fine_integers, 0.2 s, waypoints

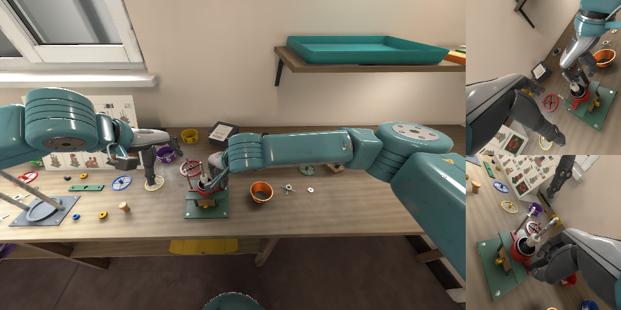R 460 41 116, -2 0 -100, 86 51 -1, 25, tips 15 27 124, 24 67 125, 6 67 125. L 442 181 209, 0 0 -100, -93 37 0, 96, tips 15 9 124, 24 -101 126, 7 -103 126. Base. Head 0 45. Camera 166 0 524, 71 0 -71, 0 -100 0
46000,4123,11588,-15497,-27143,96,2492,1473,2664,12429,2440,6655,12514,605,6657,12530,44182,18114,20914,17656,-25982,10,9600,1492,928,12392,2398,-10140,12575,665,-10328,12561,0,0,0,6,7848

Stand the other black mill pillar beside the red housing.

46001,4121,11594,-15497,-27143,96,2538,1476,2640,12396,2340,6655,12514,603,6722,12535,44182,18114,20914,17656,-25982,11,9600,1499,930,12394,2405,-10325,12557,653,-10287,12549,11,12,-4,11,7851
